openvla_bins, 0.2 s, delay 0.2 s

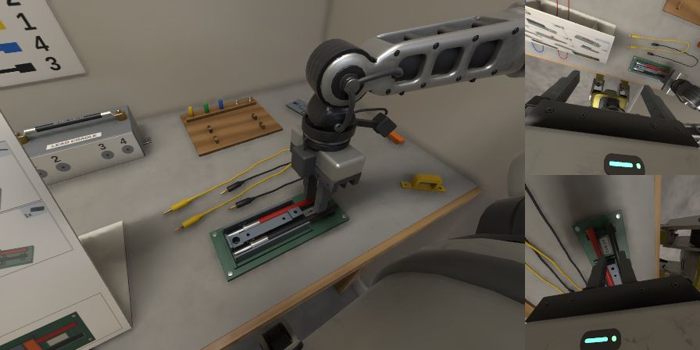R 92 42 391, 3 76 65, 41 59 -70, 23. L -209 -116 81, 0 68 73, 86 -37 34, 110. Base. Head -30 47. Camera 375, 0 -68 -73

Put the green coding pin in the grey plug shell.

101 100 149 130 146 163 60 128 128 128 128 128 128 255 128 128 128 128 128
